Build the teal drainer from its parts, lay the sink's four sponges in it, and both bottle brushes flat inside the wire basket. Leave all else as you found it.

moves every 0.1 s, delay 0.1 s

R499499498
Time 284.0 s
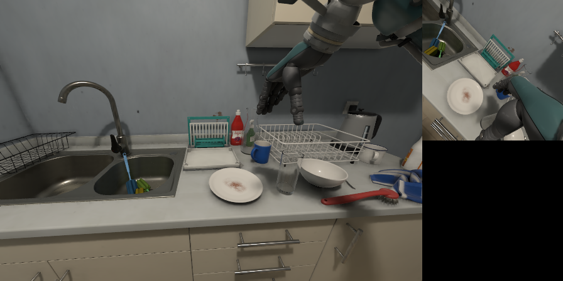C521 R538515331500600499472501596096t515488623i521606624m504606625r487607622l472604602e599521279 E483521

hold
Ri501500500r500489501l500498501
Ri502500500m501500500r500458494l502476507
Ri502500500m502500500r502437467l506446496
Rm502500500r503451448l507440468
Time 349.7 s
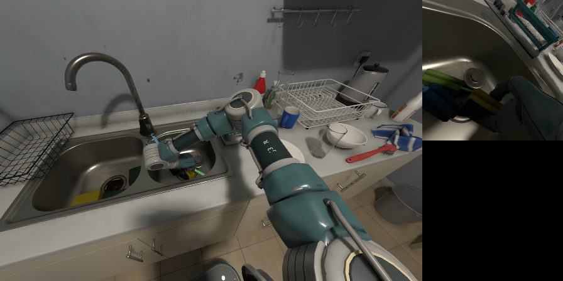C544 R472637346500600500576500565018t515530624i523562625m506563625r490541557l479541552e525551332 E475544

R499445498504490495500l500501499e504464495
R499445498506489494500r500502499
R499445498506488495500t501511497
R499446498506488495500e507464490
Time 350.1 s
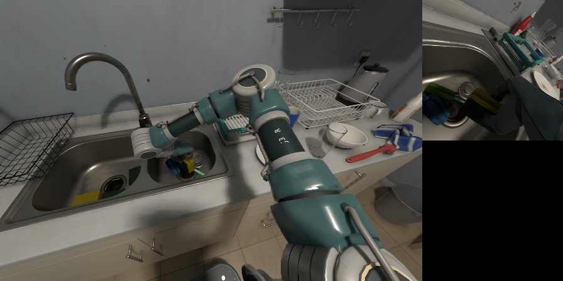C544 R472615346506600507566491574017t515530624i523562625m506562625r490542556l478542551e527536331 E475544

R500446498507488495500e504455484
R506449501507489495500r499501500e511457483
R517454507507489496500e526467486
R530467515507488496500
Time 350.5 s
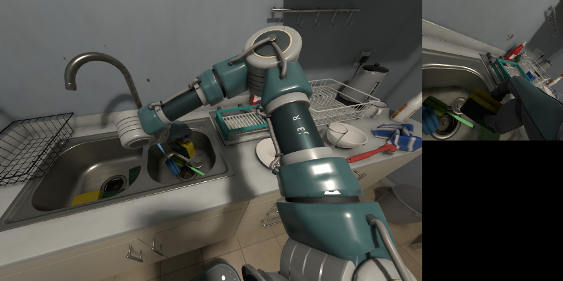C544 R473592346511598517552480583017t515530624i523562625m506562625r490543556l478542551e530519325 E475544

R540481521507488497500
R545492524507488497500
R546495524508489497500
R545496523508489497500
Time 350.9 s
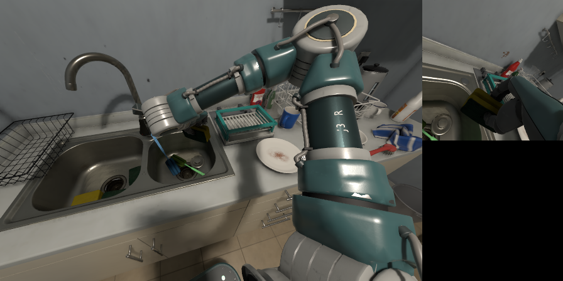C544 R488583355511595528536469588017t515530624i523562625m506562625r490543556l478542551e551515321 E475544

R545496523508488498500e569531487
R546496524508488498500e574548484
R548497525508488498500e573557476
R548496525508489499500e567553466
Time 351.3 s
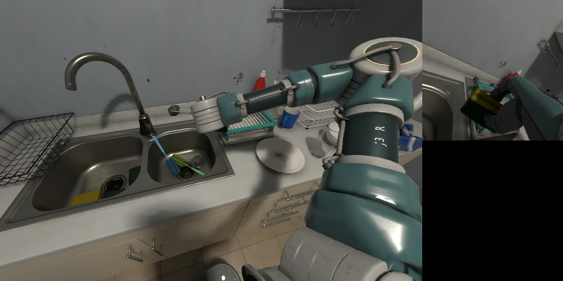C544 R507581366508591540519459589017t515530624i523562625m506562625r490543556l478542551e578526316 E475544

R548496524509489499500
R547495523509488499500
R548496524509488500500
R548496525508488501500
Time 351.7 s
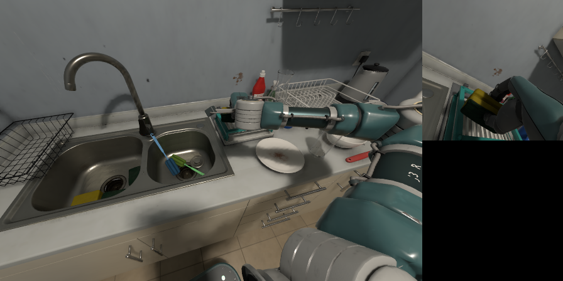C544 R524580375504587550506450586017t515530624i523562625m506562625r490543556l478542551e602546299 E475544

R548497525508488501500
R547496524508489501500
R545497523508489501500
R537502519507490501500
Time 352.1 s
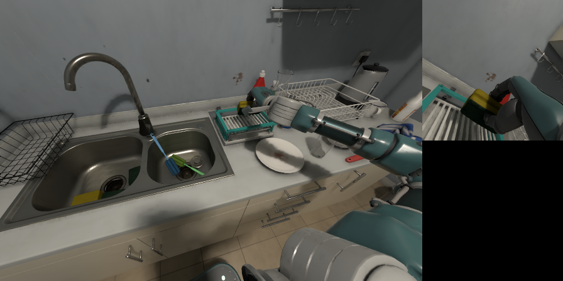C544 R546579387492580560490440579017t515530624i523562625m506562625r490543556l478542551e613560282 E475544

R525508513506493501500
R513508506504496501500
R504504501
R500500499
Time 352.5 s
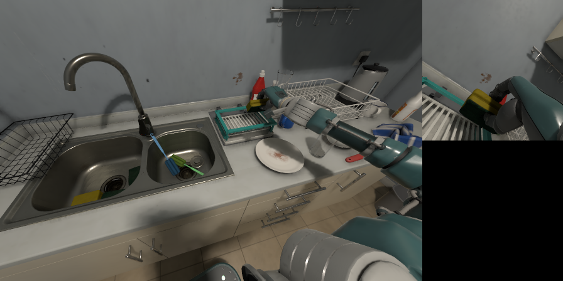C544 R558581394485575565483433573017t515530624i523562625m506562625r490543556l478542551e615563275 E475544

hold
hold
hold
R499509499
R499519499500499500500
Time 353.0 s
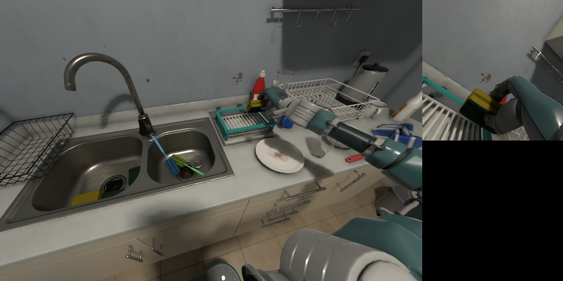C544 R558581394485574565483433572017t515530624i523562625m506562625r490543556l478542551e615563275 E475544

R500524499
R500523498
R500521498e500498501
R499517499
